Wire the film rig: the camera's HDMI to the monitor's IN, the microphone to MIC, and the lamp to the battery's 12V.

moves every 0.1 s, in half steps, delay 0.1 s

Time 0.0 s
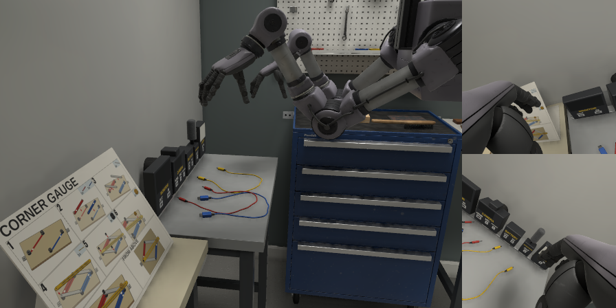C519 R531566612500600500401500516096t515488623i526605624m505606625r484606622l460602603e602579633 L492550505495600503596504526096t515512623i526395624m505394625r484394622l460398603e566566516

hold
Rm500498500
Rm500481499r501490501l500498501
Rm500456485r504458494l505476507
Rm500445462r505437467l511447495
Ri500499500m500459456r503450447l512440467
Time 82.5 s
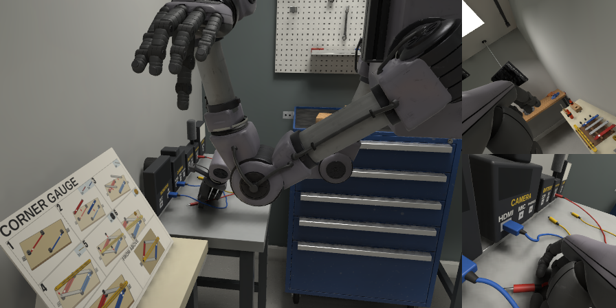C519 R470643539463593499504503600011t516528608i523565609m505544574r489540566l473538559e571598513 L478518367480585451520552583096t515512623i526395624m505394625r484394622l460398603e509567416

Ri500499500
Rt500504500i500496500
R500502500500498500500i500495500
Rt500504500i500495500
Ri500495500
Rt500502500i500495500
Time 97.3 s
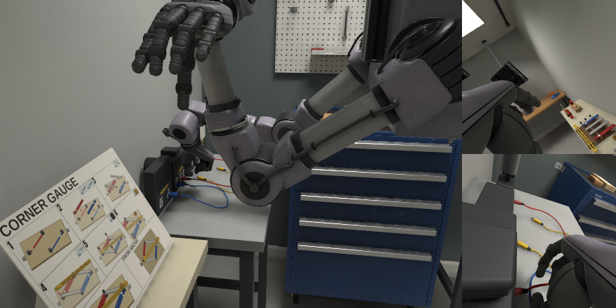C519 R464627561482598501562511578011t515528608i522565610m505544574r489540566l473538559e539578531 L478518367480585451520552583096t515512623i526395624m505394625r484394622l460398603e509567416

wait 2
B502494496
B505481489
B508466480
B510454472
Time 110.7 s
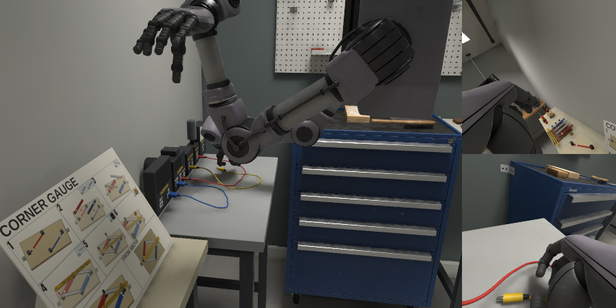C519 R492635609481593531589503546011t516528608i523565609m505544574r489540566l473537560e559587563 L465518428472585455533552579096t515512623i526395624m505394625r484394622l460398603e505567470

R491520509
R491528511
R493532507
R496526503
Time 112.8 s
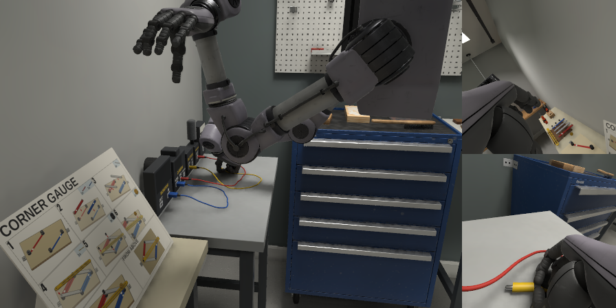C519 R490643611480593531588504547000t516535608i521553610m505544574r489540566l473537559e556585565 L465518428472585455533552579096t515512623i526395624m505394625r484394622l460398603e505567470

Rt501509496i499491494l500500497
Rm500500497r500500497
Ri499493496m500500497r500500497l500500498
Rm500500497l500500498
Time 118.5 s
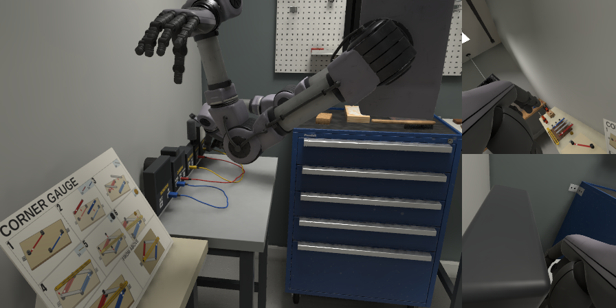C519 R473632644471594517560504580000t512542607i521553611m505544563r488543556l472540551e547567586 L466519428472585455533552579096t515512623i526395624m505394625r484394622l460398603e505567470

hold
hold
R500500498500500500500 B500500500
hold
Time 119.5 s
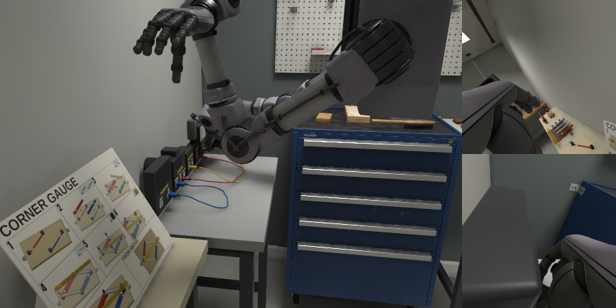C519 R474632644470594517559505580000t513540607i521553611m505544565r488542558l472539553e549570586 L465518428472585455533552579096t515512623i526395624m505394625r484394622l460398603e505567470

Rt503492501i501507499m500499509r500497507l501498506
R500500500t503492502i501507500m500500506r500499505l500499504
Rt502494501r500501503
Rt500498500i500501500m500500501l500500501
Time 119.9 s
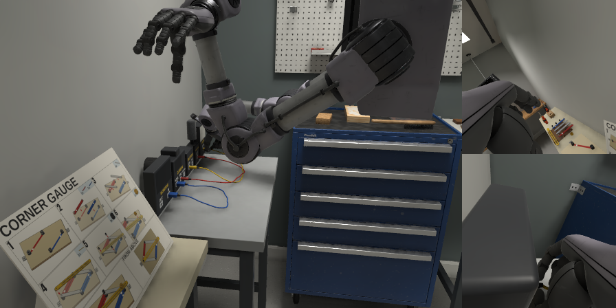C519 R473632644470594516559505581005t516532609i522561610m505544574r489540565l473538559e549570586 L465518428472585455533552579096t515512623i526395624m505394625r484394622l460398603e504567470

Rt499500500r500500501
R508490499t499498500i500503500
R516476498t500494500i501507500
R535464496t500490501i501510500
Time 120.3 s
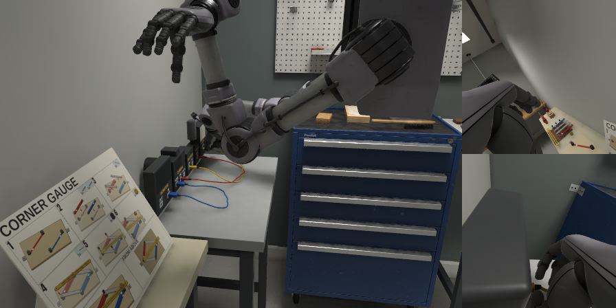C519 R475630643470594517559505581009t515529608i522564610m505544574r489540566l473537559e552573586 L465518428472585455533552579096t515512623i526395624m505394625r484394622l460398603e504567470

R549454492t500489500i501511500
R560452489t500489501i501511501
R560452489t500489504i501510505
R551460492498498498500t500489510i501508509
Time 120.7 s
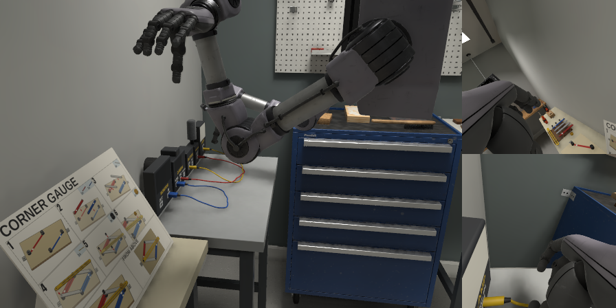C519 R487619641470594517559505581030t515515610i524578612m505544574r489540566l473537559e565581588 L465518428472585455533552579096t515512623i526395624m505394625r484394622l460398603e504567470

R537472495t500489513i501510513
R521486497t500491511i501510511
hold
R502500500t500498502
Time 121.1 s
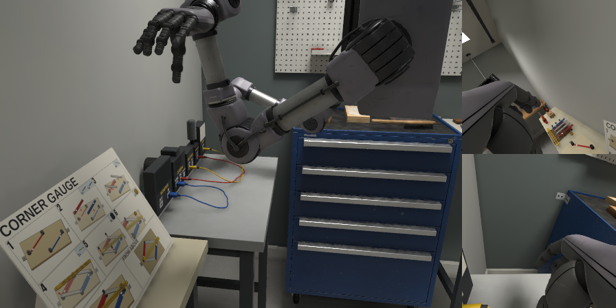C519 R492615640470594516558505581049t515503624i525591626m505544574r489540566l473537559e570583590 L465518428472585455533552579096t515512623i526395624m505394625r484394622l460398603e504567470

Rt500499500
hold
hold
hold
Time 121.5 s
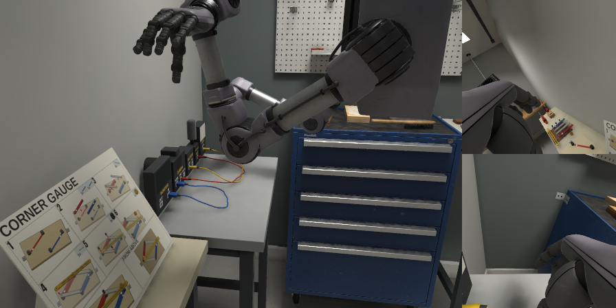C519 R492615641470594516558505581050t515502624i525591626m505544574r489540566l473537559e570583590 L465518428472585455533552579096t515512623i526395624m505394625r484394622l460398603e504567470

R502500502
hold
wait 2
R487512504t500504497i500499499
R472524511500500498500t500508492i500496496
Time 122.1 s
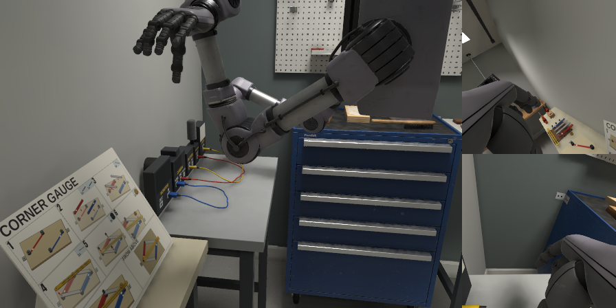C519 R492615641470594516558505581050t515502624i525591626m505544574r489540566l473537559e571583590 L465518428472585455533552579096t515512623i526395624m505394625r484394622l460398603e505567470

R456534517t500510487i499493491
R451538518500502498500t500510487i499491488
R460534515t500510492i499491488
R470526510500500498500t500510497i499491493
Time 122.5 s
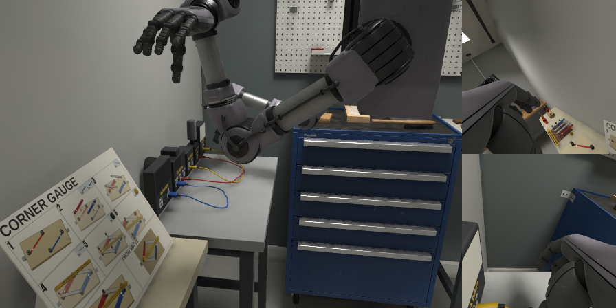C519 R485622644472595516559504581034t515514612i524582617m505544574r489540566l473537559e561578589 L465518428472585455533552579096t515512623i526395624m505394625r484394622l460398603e505567470

R485514506t500508499i499490497
Ri499490499
Ri499494500
Ri500497500
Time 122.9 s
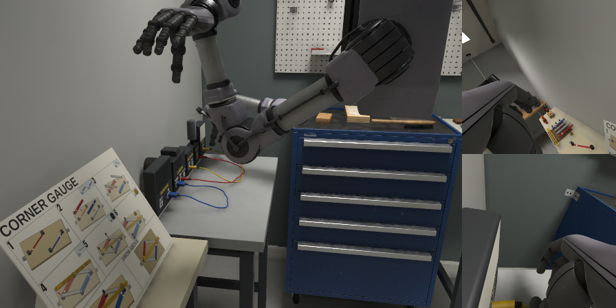C519 R480626646473595516559503581017t515524608i523568610m505544574r489540566l473537559e556575588 L465518428472585455533552579096t515512623i526395624m505394625r484394622l460398603e505567470

hold
Rt500501500 B500501500
Rt500500499i500497499 B498510501
Rt501506498i500492497m500500497r500500498l500501498 B496524503
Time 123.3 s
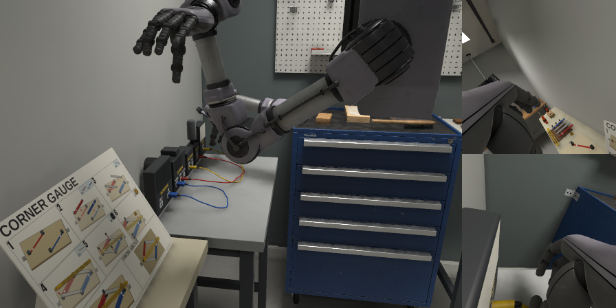C519 R480626645473595516559503581015t515525608i523567610m505544574r489540566l473537559e556575587 L465518428472585455533552579096t515512623i526395624m505394625r484394622l460398603e504567469

Rt500499500i500500499m500500499r500501500l500500501 B493539505
Rt500500501i500503501m500500501r500500501l500500501 B492546506
Rr500500501 B492546506
Rm500500501 B494536504
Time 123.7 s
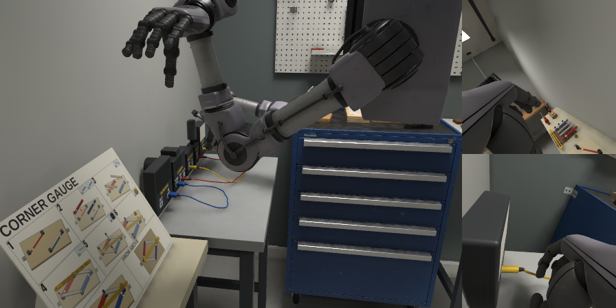C519 R475626626473595515558503582013t516526608i523565609m505543574r489540566l473538560e551575568 L464518409473585455532552579096t515512623i526395624m505394625r484394622l460398603e502567449

B497519502
hold
hold
hold
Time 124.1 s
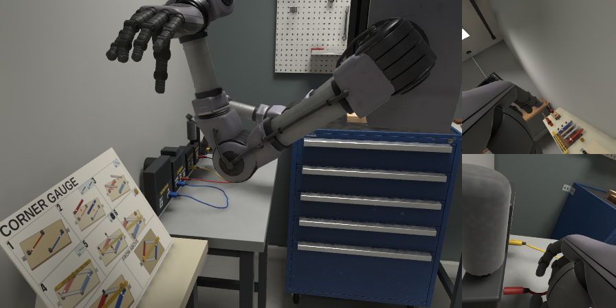C519 R473626618473595515557503582014t516526609i523566610m505544574r489540566l473538560e550575562 L463518400473585455531552579096t515512623i526395624m505394625r484394622l460398603e501567443

hold
hold
hold
R498502500t500501500i500499500
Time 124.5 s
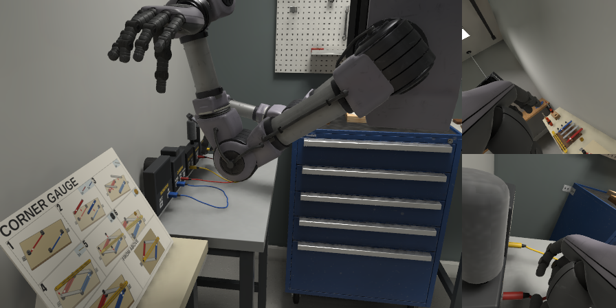C519 R474626619473595515557503582014t516526609i523566610m505544574r489540566l473538560e550575563 L463518401473585455531552579096t515512623i526395624m505394625r484394622l460398603e501567444

R492514501t500503499i500498499
R486526502t500507498i499494498m500500498r500500498l500500498
R488530502t500501499i500498499m500500499r500500499l500500499
R494526503t501505498i500495498m500500498r500500498l500500498
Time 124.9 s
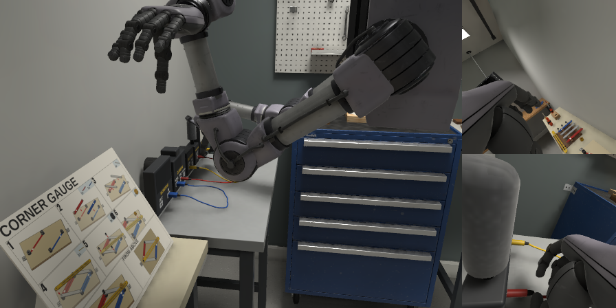C519 R471630619473595515557503582007t516531607i522562608m505544573r489540565l473538559e547572562 L463518401473585455531552579096t515512623i526395624m505394625r484394622l460398603e501567444

R500518502t500497501i500503501m500500501r500500501l500500501
hold
hold
Ri500501501
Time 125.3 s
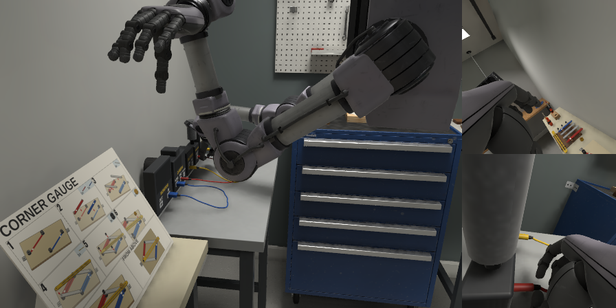C519 R471633619473595515557503582010t516529608i522564609m505544574r489540566l473538559e546572562 L463518401473585455531552579096t515512623i526395624m505394625r484394622l460398603e501567444

Rt500502500i500499500
Rt500506500i500495500
hold
Ri500495500
Ri500495500
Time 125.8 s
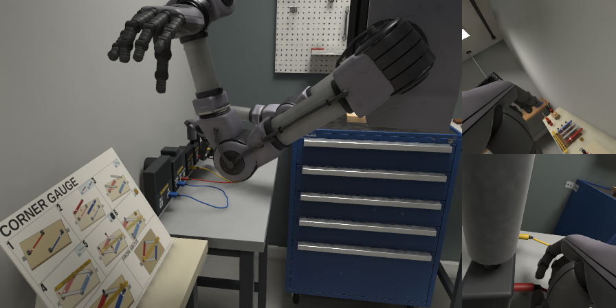C519 R471633619473595515557503582004t516533608i522561609m505544574r489540566l473538559e546572562 L463518401473585455531552579096t515512623i526395624m505394625r484394622l460398603e501567444

Rt500501500i500495500
Rt500496500i500495500
Ri500495500
Rt500497500i500495500
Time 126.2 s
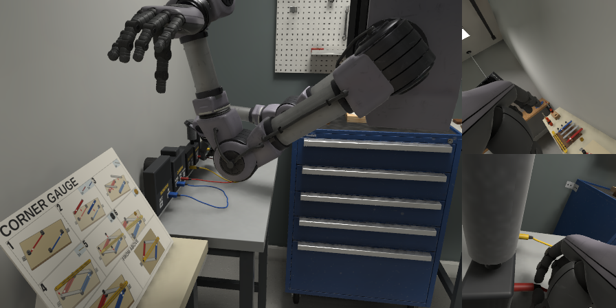C519 R471633619473595515557503582002t516532608i522554610m505544574r489540566l473538559e546572562 L463518401473585455531552579096t515512623i526395624m505394625r484394622l460398603e501567444

Rt500504499i500499499
Rt501508498i500498497m500500498r500500499l500500499
Rt501510497i500495496m500500497r500500497l500500497
Rm500500497
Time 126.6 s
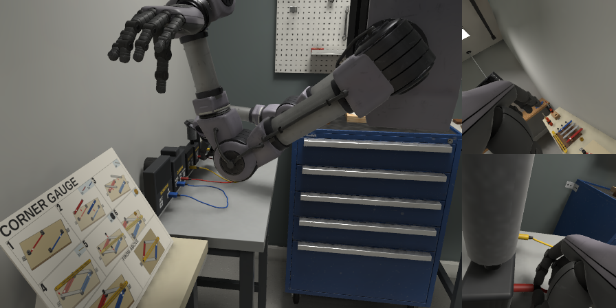C519 R471633619473595515557503582000t516535607i521552608m505544573r489540565l473538559e546572562 L463518401473585455531552579096t515512623i526395624m505394625r484394622l460398603e501567444

Rm500500497r500500497
Rt501507498m500500497r500500497l500500498
Ri500494497m500500497l500500498
Rm500500497r500500497l500500498
